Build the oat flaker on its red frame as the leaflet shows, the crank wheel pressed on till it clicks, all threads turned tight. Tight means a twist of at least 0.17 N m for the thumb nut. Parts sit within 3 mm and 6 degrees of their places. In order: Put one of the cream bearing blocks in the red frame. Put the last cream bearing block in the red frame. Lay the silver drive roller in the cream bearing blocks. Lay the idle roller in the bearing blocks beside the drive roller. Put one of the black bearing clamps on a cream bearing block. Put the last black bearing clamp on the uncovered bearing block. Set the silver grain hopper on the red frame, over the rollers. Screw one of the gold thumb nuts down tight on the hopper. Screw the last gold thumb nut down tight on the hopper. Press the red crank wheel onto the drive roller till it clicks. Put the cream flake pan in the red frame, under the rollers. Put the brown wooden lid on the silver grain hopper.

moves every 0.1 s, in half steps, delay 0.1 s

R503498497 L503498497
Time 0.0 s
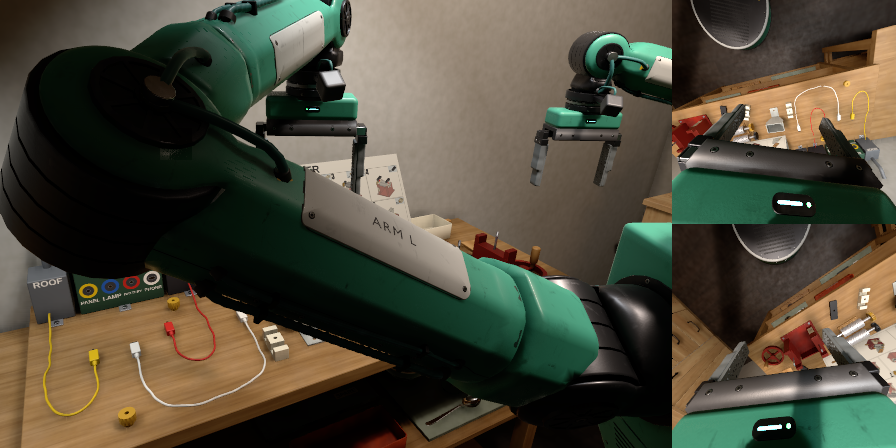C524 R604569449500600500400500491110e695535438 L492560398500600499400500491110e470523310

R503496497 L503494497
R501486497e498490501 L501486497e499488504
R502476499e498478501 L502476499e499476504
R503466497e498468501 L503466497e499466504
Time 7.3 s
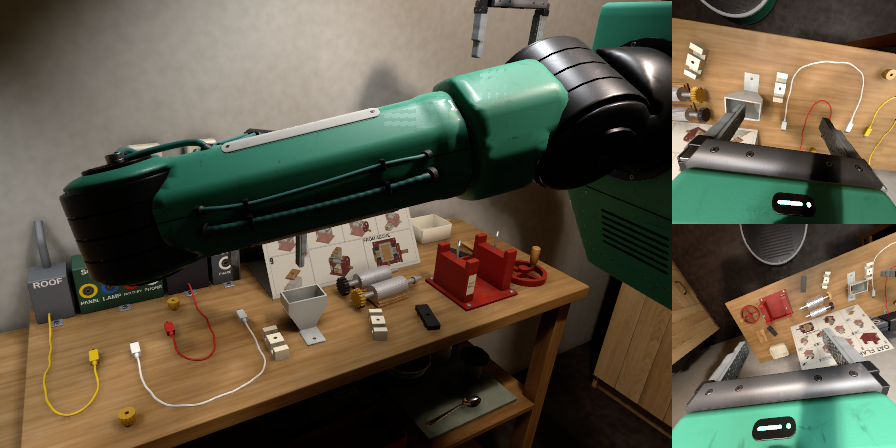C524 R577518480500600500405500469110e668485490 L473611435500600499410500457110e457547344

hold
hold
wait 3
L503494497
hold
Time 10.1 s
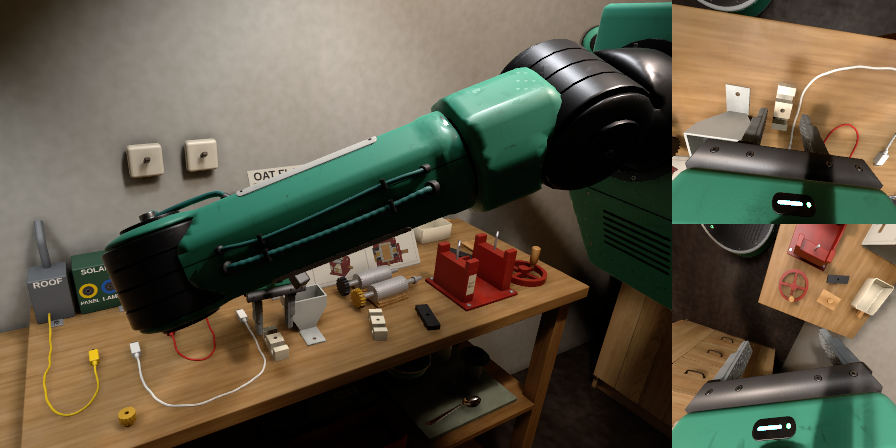C524 R643568523500600500414500551100e727514481 L475642435500600500409500458048e461561347

R504510501
hold
hold
hold
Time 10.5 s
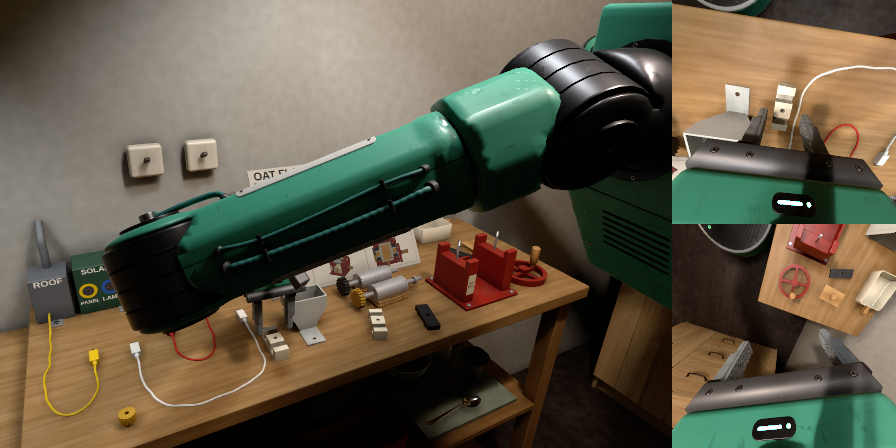C524 R643571523500600500415500552100e727515481 L475642435500600500409500458048e461561347

hold
hold
R503496497
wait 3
L504518501
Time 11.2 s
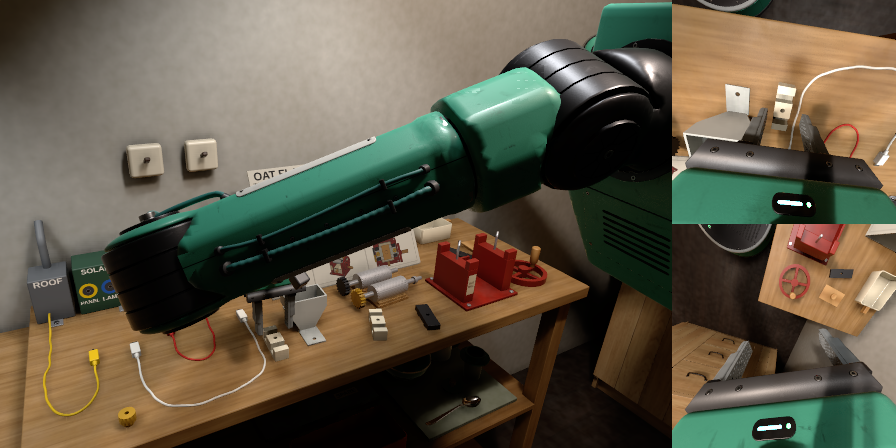C524 R644570523500600500415500552100e727515481 L475642435500600500409500458048e461561347

L504538501
L504546501500502500500
L500538500
L502522499
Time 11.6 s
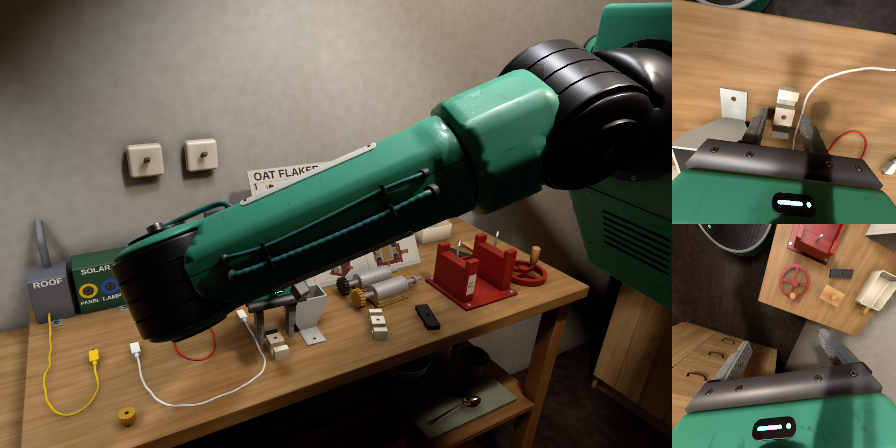C524 R644570523500600500415500552100e727515481 L475649436500600499409500458048e463565348

hold
hold
L501498497502500499469
hold
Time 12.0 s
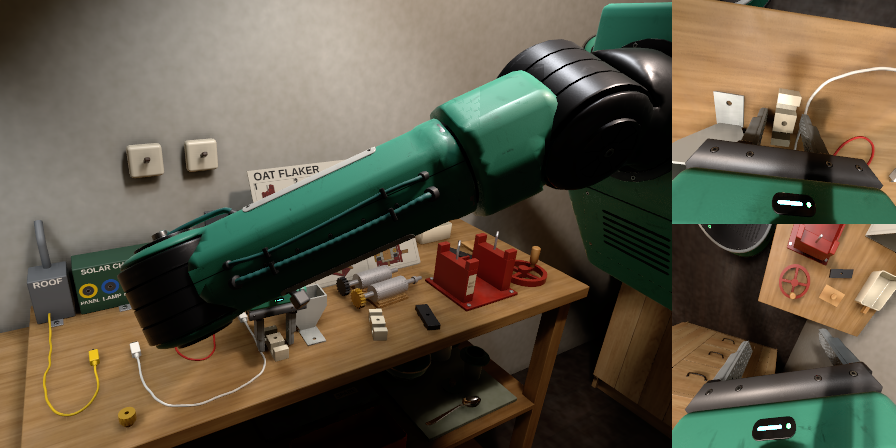C524 R644570523500600500415500552100e727515481 L475652436500600500409500459048e463567349

L501498497500500500500
hold
hold
hold
L502466499
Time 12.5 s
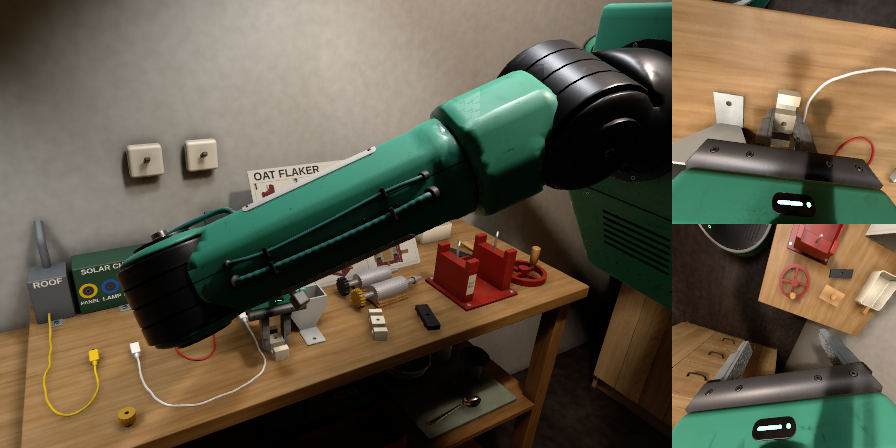C524 R644570523500600500415500552100e727515481 L475652436500600500409500459027e463566348

L502430499
L503400501
L507382502
L512374504
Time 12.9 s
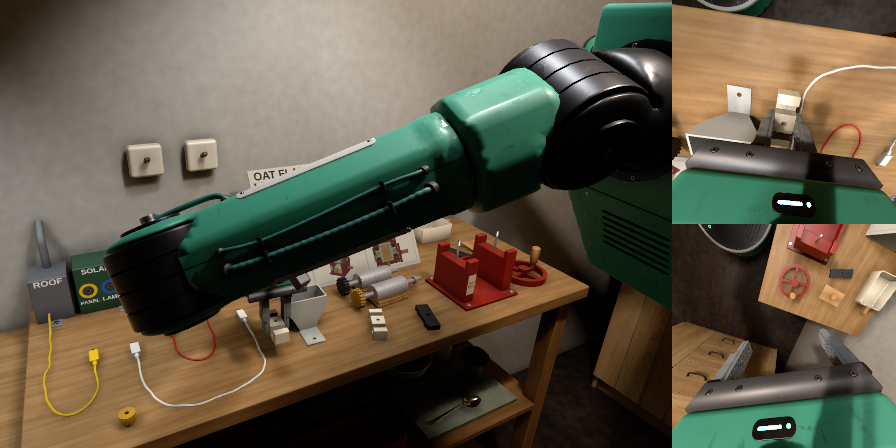C524 R644570523500600500415500552100e727515481 L476636436500600500409500459027e460557346

L518372508
L526374512
L533380514
L542384521500498500500
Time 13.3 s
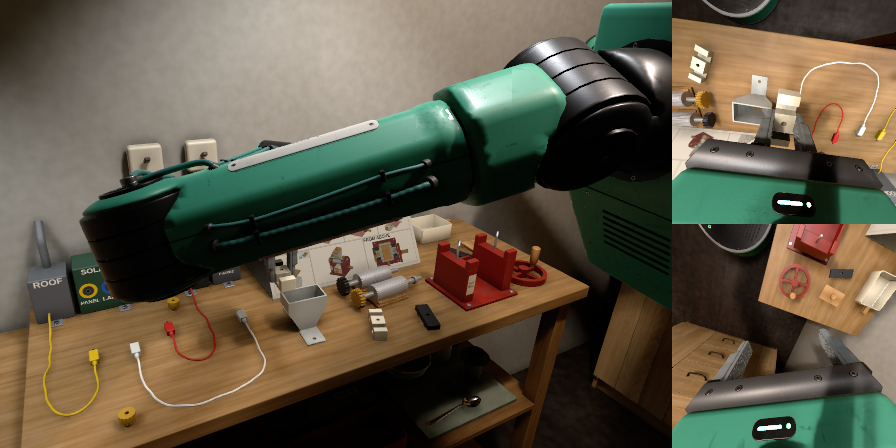C524 R644570523500600500415500552100e727515481 L479612438500600500409500459027e458552347

L552390526
L565398534e501512578
L576410540499498498500e498488594
L590428548e500472606
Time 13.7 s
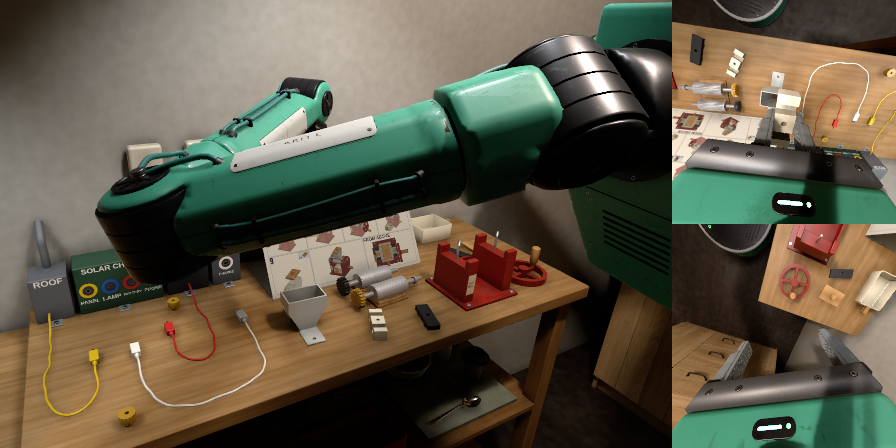C524 R644570523500600500415500552100e727515481 L492586445500600500409500458027e457551364

L598446554e504462611
L606464557502498499500e512460615
L609482560e521462616
L609500560499498498500e531472614
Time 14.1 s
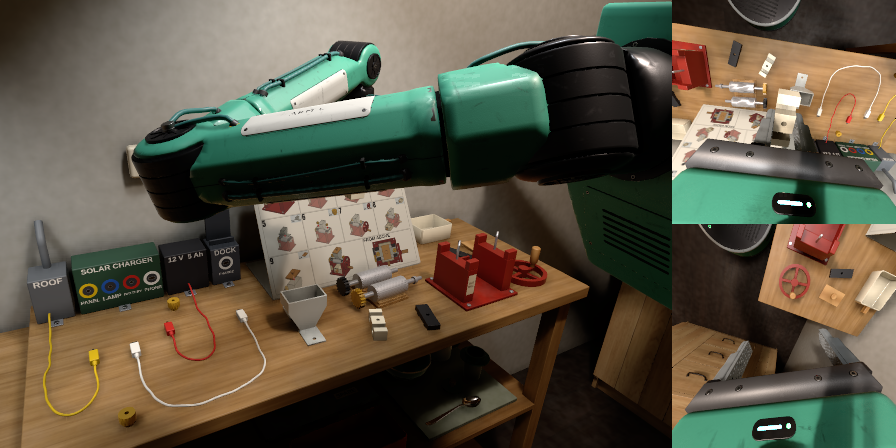C524 R644570523500600500415500552100e727515481 L513576457500600500410500456027e459543388

L609514560e545496613
L608526559502498499500e556518607
L606536557502498499500
L603546554502498499500
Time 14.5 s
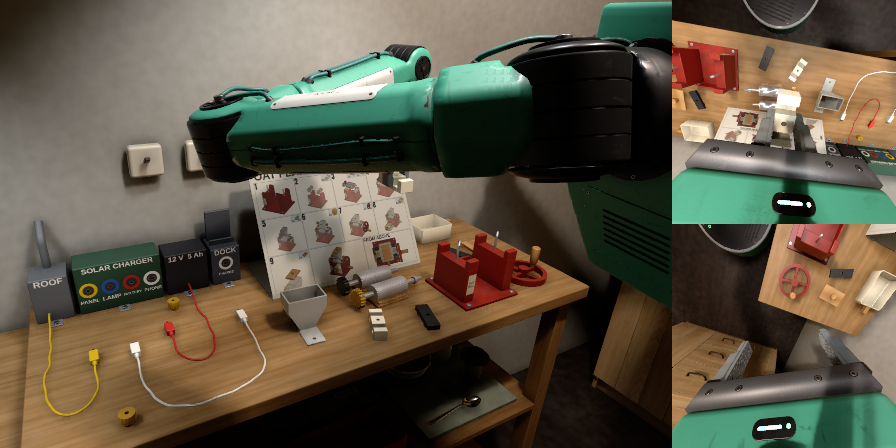C524 R644570523500600500415500552100e727515481 L536580471500600499411499455027e471545412

L598554552502498499500
L595562551501498497500
L592568548501498497500
L585574546502498499500
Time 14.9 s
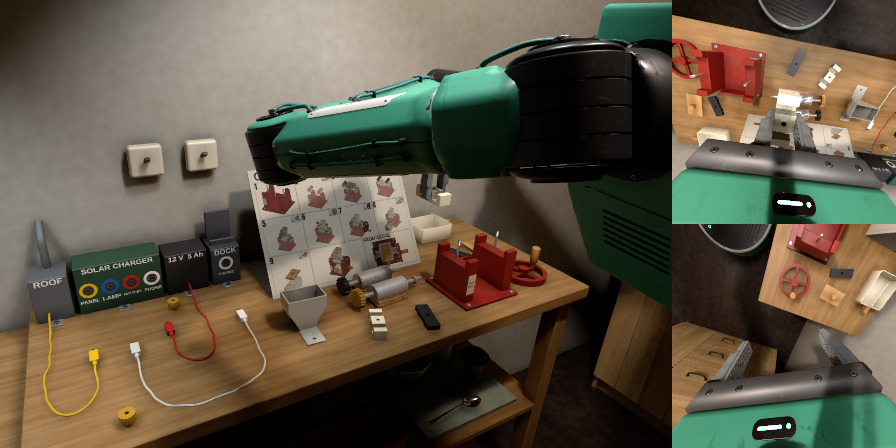C524 R644570523500600500415500552100e727515480 L555591481500600499411500454027e483551425

L574580541e569534543
L553568528
L529550515
L510530505
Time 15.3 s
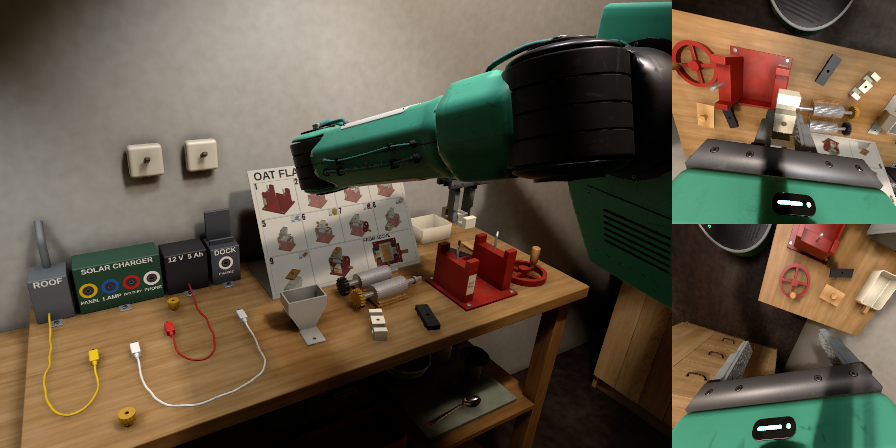C524 R644570524500600500415500552100e727514480 L571607490499600499412499453027e497558434

L499514498
L499504496
L499502498
L499500498500498500500
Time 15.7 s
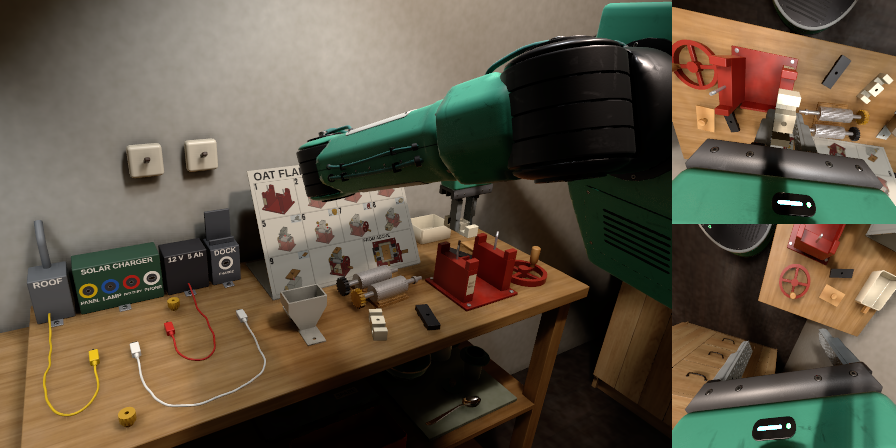C524 R644570523500600500415500552100e727514480 L573611491500600500412500453027e499560434

L499498498
hold
hold
hold
hold
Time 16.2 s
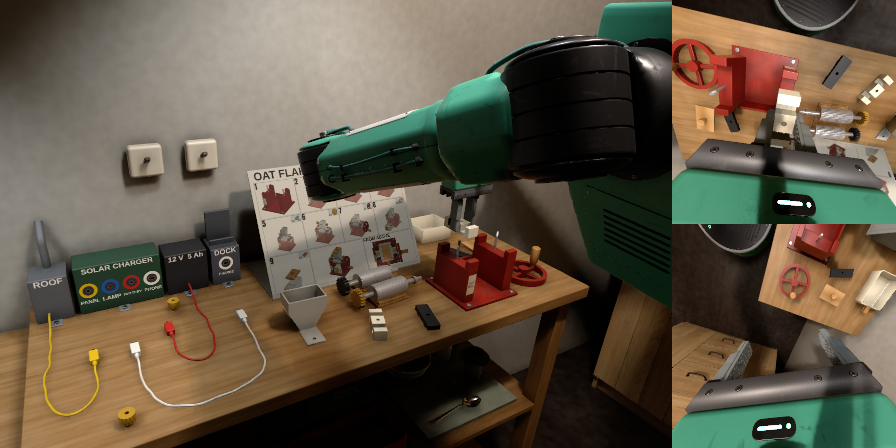C524 R644570523500600500415500552100e727515480 L573611491500600500412500452027e499560434

L497498497
L494500496
hold
L499498496
hold
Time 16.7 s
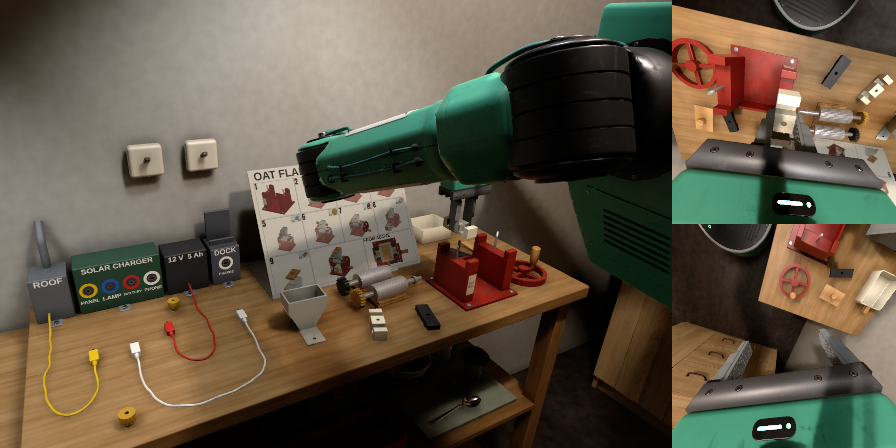C524 R644570523500600500415500552100e727515480 L573612491500600500412500452027e499560434

hold
L502510493500502500500
L505520492
L504516492500502500500
L501506496
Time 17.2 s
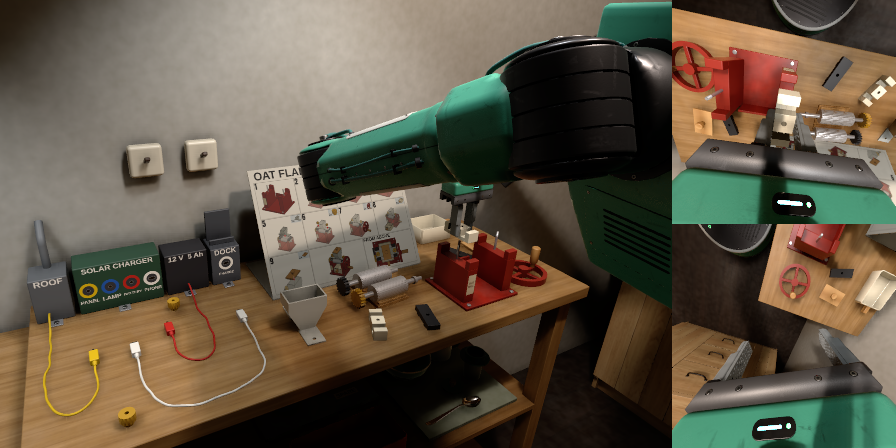C524 R644570523500600500415500552100e727515480 L574614490500600500412500453027e499562434

hold
hold
hold
L499504496498500501500
L499510498
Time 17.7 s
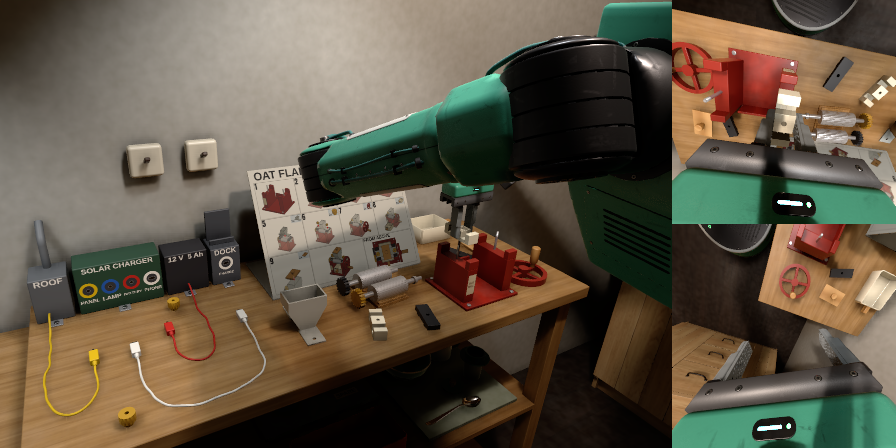C524 R644570523500600500415500552100e727514480 L574615490500600499411499454027e500562433

L499512498
L499512496
L499512496
L497512497
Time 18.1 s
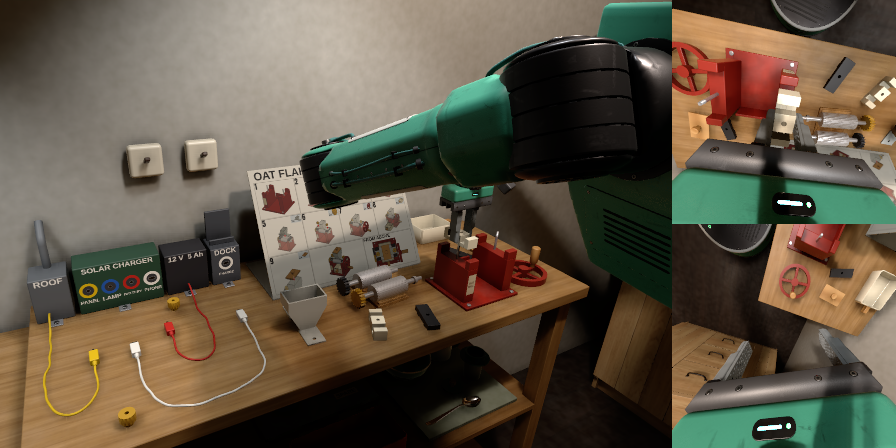C524 R644570523500600500415500552100e727514480 L574618490500600499411499454027e500563433

L499512498
L499512498
L499510498
hold
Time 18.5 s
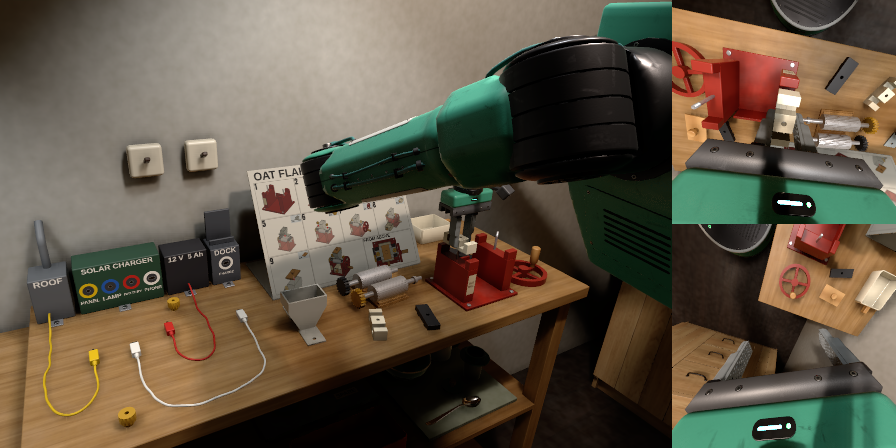C524 R644570523500600500415500552100e727514480 L574621490500600499411499454027e501565433

hold
hold
L499510496
L499522496
L499526496
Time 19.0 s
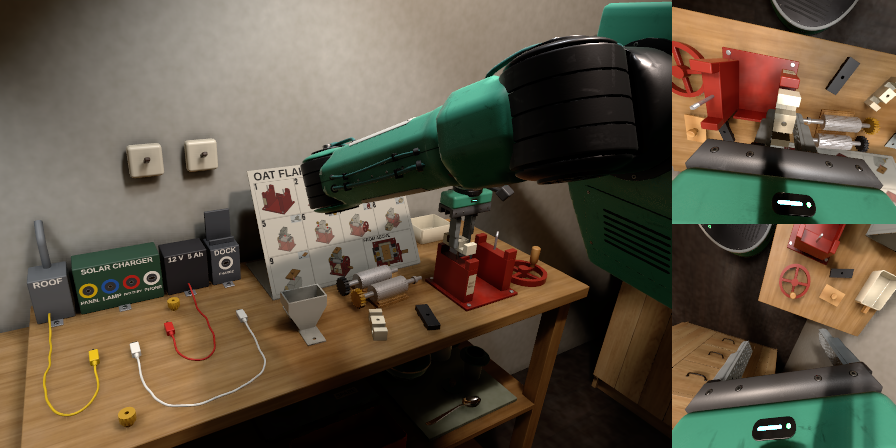C524 R644570523500600500415500552100e727515480 L573623490500600499411499454027e501566432

L497522499
L499516498
L499510498
L499506496501498502500
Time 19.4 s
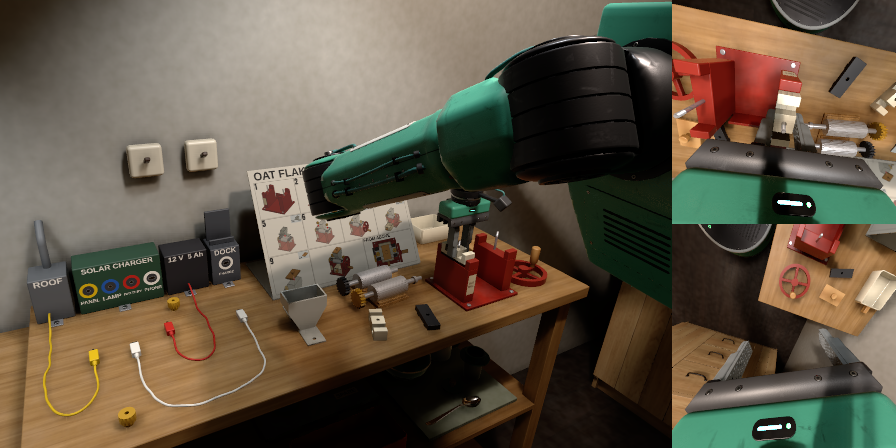C524 R644570523500600500415500552100e727515480 L573627490500600499411499454027e501568432

L499504496
hold
hold
L497500497500500500515
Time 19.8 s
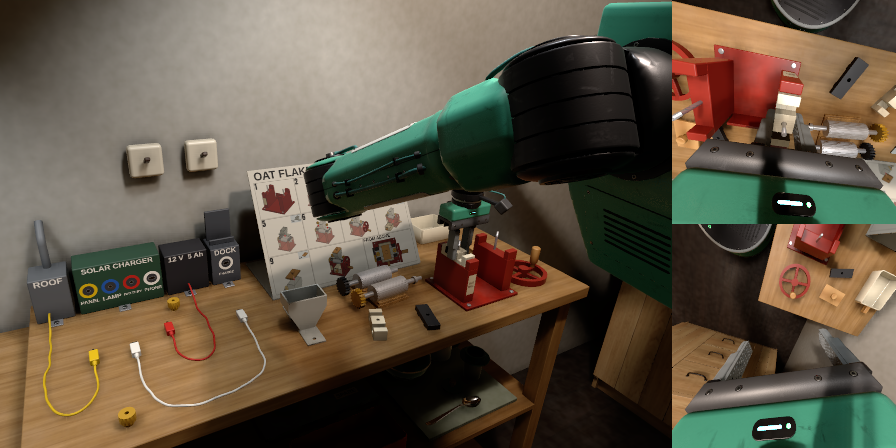C524 R644570523500600500415500552100e727514480 L574629490499600499412499453027e502568432

hold
hold
hold
L499492498
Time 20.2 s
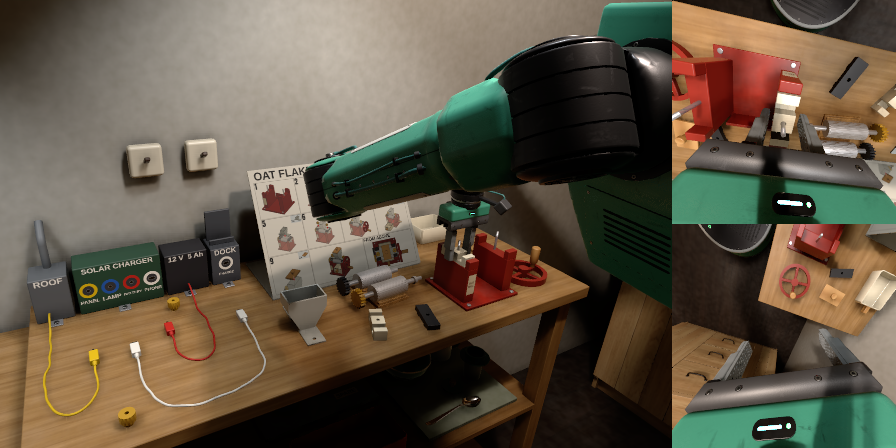C524 R644570523500600500415500552100e727515480 L573629490499600499412498453042e502568431

L499466498e496482508
L499434496e490468512
L490406491500504500500e477458508
L478394480499506498506e468454501
